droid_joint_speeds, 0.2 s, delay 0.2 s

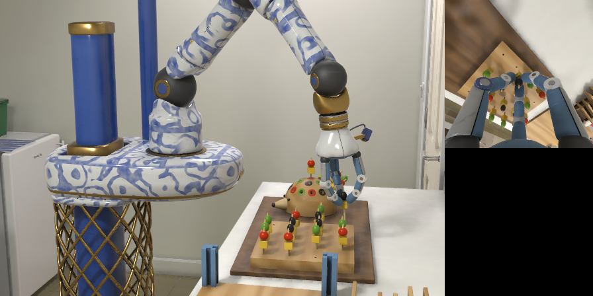R joints 20 38 -19 96 24 43 20, 506 -276 114, 14 0 -99, 31 -95 4, 13, tips 0 -15 147, 12 7 146, -13 8 147. Torso joints 571. Base. Camera 558 -1656 503, -22 96 -20, 98 22 -1

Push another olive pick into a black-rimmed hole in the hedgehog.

[-0.20, -0.19, -0.02, 0.06, -0.14, 0.30, 0.13, 1.00, 0.000, 0.000, 0.000, 0.000, 0.000, 0.000, 0.000, 0.000, 0.000, 0.000, 0.000, 0.000, 0.00]
